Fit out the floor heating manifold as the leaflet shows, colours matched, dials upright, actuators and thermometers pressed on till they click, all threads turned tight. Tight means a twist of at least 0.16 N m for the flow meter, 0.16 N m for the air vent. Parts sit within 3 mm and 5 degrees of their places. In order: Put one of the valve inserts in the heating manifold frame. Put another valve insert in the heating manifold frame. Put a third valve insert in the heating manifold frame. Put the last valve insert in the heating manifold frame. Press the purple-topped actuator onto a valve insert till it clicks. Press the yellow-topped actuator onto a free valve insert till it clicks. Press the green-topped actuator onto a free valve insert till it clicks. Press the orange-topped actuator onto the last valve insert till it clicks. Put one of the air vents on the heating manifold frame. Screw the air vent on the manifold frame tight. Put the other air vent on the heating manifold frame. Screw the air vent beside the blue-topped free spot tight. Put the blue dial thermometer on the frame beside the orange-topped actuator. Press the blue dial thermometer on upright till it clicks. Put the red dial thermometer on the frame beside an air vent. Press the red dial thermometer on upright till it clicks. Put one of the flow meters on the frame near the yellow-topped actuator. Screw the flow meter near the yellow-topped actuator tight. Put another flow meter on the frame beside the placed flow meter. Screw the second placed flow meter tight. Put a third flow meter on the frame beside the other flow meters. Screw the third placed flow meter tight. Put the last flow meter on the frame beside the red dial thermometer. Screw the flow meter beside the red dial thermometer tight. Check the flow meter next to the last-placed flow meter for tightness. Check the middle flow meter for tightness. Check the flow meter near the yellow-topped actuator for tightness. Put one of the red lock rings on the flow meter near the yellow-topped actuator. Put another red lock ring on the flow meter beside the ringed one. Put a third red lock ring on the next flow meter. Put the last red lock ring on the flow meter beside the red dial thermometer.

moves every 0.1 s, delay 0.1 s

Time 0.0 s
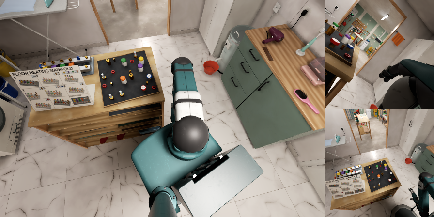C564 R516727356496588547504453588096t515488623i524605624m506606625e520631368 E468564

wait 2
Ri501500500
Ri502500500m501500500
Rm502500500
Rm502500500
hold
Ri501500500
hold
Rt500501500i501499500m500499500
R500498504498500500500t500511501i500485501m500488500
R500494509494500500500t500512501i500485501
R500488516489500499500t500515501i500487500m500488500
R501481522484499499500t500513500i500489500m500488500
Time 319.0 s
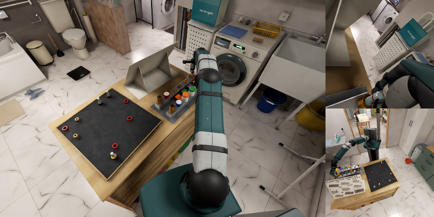C552 R550668471500600500511500599002t511533624i517557626m507545569e541592357 E482552

Rt510518494i501484494
Rt505499500i499502500
Rt504496500i498505500
Rt502496500
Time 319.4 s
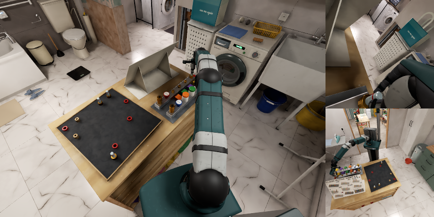C552 R550668471500600500511500599006t516531624i516560626m507545569e541591357 E482552

Rt497497500i503503500
Rt491500500i508500500
Rt488504500i512496500
R500500500t489506500i510494500
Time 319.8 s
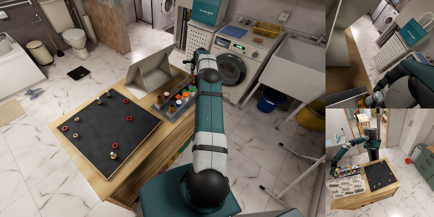C552 R550668471500600500511500599008t508530625i523561626m507545569e541591357 E482552

Rt497509499i504492499
Rt506512498i496488497
Rt512515497i493484495
Rt514510498i494488496
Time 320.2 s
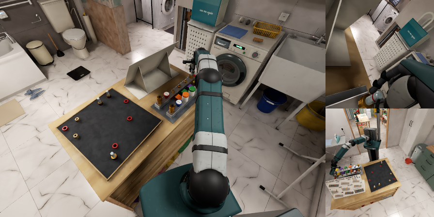C552 R550668471500600500511500599000t506537624i526553625m507545569e541591357 E482552

hold
Rt513511497i495489495
Rt513512496i496488494
Rt513514495
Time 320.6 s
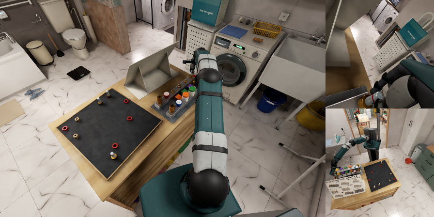C552 R550668471500600500511500599000t508535624i522555626m507545569e541591357 E482552

Rt513515494i497486493
Rt512516494
hold
hold
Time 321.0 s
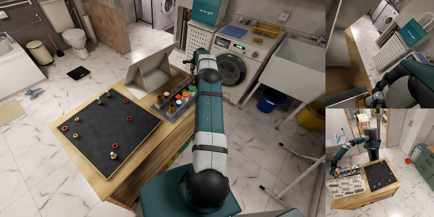C552 R550668471500600500511500599002t511533624i519557626m507545569e541592357 E482552

Rt505500500i496501500
Rt505497500i496504500
Rt504495500i497505500
Rt500497499i500503499
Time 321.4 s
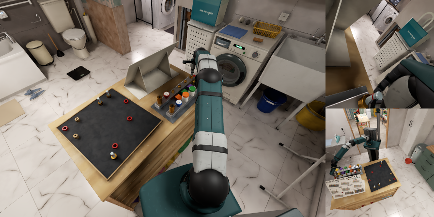C552 R550668471500600500511500599008t516530624i516561626m507545569e541591357 E482552

Rt493499500i506501500
Rt488503500i510498500
Rt488506500i511495500
Rt494507500i507493500
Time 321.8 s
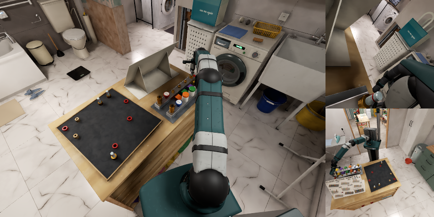C552 R550668471500600500511500599006t505531624i525560626m507545569e541591357 E482552

Rt503511499i499490498
Rt510514497i494485495
Rt512515497i493484494
Rt512508498i495489496
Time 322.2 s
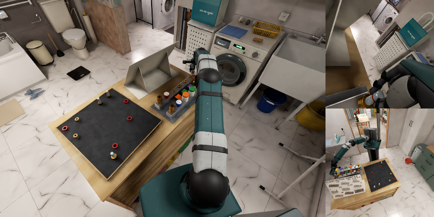C552 R550668471500600500511500599000t506539624i525553625m507545569e541592357 E482552

Rt513509498
Rt512510497i496489495
Rt512511496i496488494
Rt512513495
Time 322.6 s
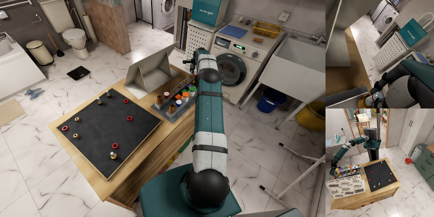C552 R550668471500600500511500599000t509536624i522555626m507545569e541591357 E482552

Rt512515494i497486493
hold
hold
Ri502484494
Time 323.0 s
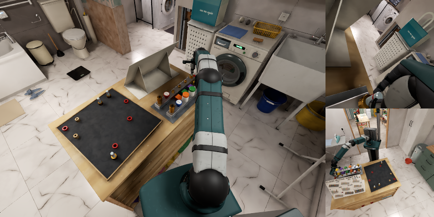C552 R550668471500600500511500599003t515533625i516558625m507545569e541592357 E482552

Rt502498499i500502500
Rt500495499i499505500
R500500500i499504500
Rt495497500i504502500
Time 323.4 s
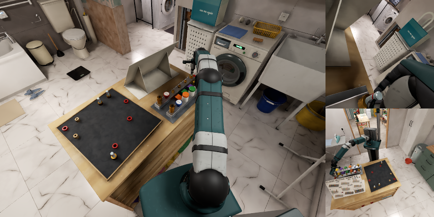C552 R550668471500600500511500599009t516529624i515562626m507545569e541592357 E482552

Rt490501500i509499500
Rt487505500i512496500
Rt490507500i508494500
Rt499509500i502491499
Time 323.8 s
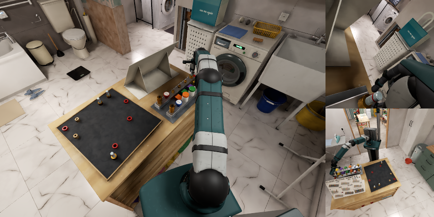C552 R550668471500600500511500599003t503533624i528558626m507545569e541592357 E482552

Rt508513498i496487496
Rt512515497i493484494
R500500500t514510498i495489495
Ri495489496
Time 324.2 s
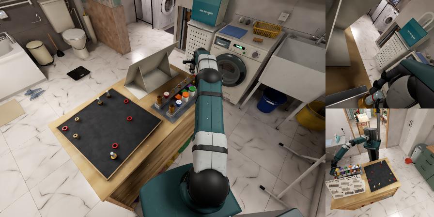C552 R550668471500600500511500599000t506537624i525553625m507545569e541592357 E482552

Rt514511497i496489495
Rt513512496i495488494
Rt513514495
Rt512515494
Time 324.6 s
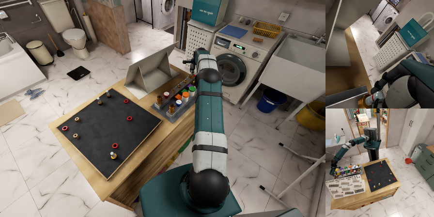C552 R550668471500600500511500599001t509534624i521556626m507545569e541592357 E482552

Rt512517494i498485494
hold
hold
Rt503499500i498501500
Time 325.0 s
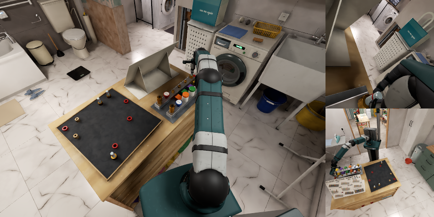C552 R550668471500600500511500599003t514533625i517558626m507545569e541592357 E482552

Rt503496500i499504500
Rt502496499i499505499
Rt498497499i502503499
Rt492500500i507500500
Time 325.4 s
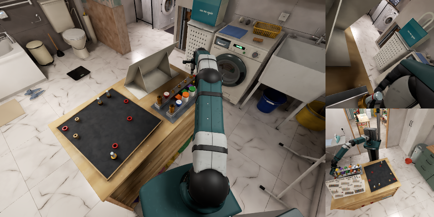C552 R550668471500600500511500599009t515529624i517562625m507545569e541592357 E482552

Rt488503500i511497500
Rt488506500i510494500
Rt495508499i505493499
Rt504512499i497489498
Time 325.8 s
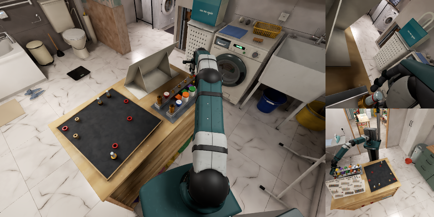C552 R550668471500600500511500599002t503534624i528557625m507545569e541592357 E482552

Rt511515497i493485495
Rt514510498i494488496
Ri496489496
Rt514510498
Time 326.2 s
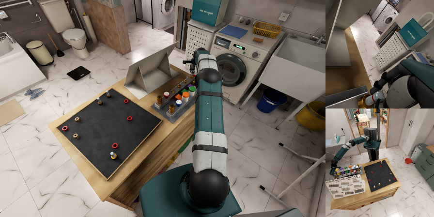C552 R550668471500600500511500599000t507536624i524554626m507545569e541592357 E482552

Rt513512497i496488495
Rt513513496i496487494
Rt513514495
Rt513515494i497486493
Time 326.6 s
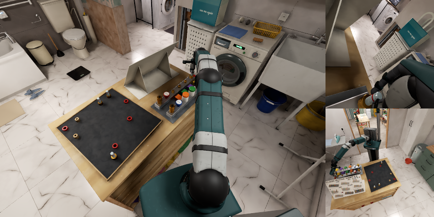C552 R550668471500600500511500599000t508535624i522555626m507545569e541592357 E482552

Rt513516494i497485493
hold
Rt507499500i496501500
Rt506497500i497504500
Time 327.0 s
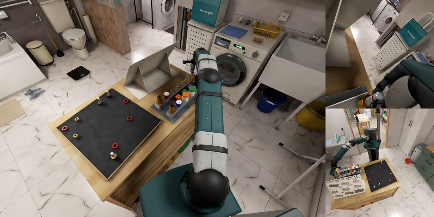C552 R550668471500600500511500599003t512533624i517557626m507545569e541592357 E482552

Rt505496500i498505500
Rt501497500
R501500500t495499500i505502500
Rt490502500i510498500
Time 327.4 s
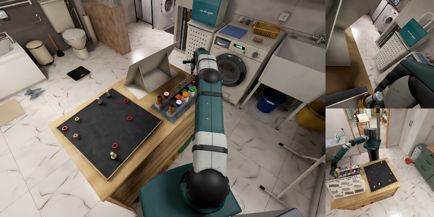C552 R550668471500600500511500599009t515529624i517562626m507545569e541592357 E482552

Rt488505500i512495500
Rt492507500i508494500
Rt500510499i500491498
Rt508514498i494486496
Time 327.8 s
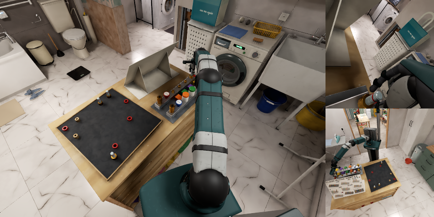C552 R551668471500600500511500599000t504535624i528556626m507545569e541592357 E482552

Rt512515497i493484494
Rt513510498i495489496
Rt514510497
Rt514511497i496489495
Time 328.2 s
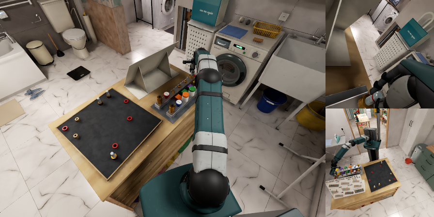C552 R550668471500600500511500599000t507536624i524554626m507545569e541592357 E482552

Rt513512496i496488494
Rt513514495i496487494
Rt512515494i496486493
Rt512516494
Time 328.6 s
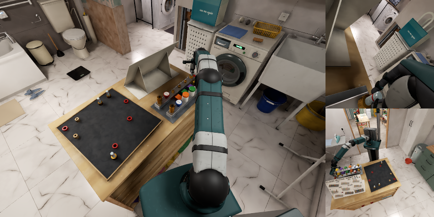C552 R550668471500600500511500599002t510534624i520556626m507545569e541592357 E482552

Rt511517494
Ri501484494
Rt504499499i499502500
Rt503496499i499505500
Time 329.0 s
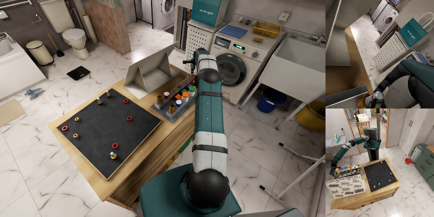C552 R550668471500600500511500599004t514532624i516558626m507545569e541592357 E482552

hold
R500500500t497497500i503503500
Rt491500500i508500500
Rt487504500i511496500
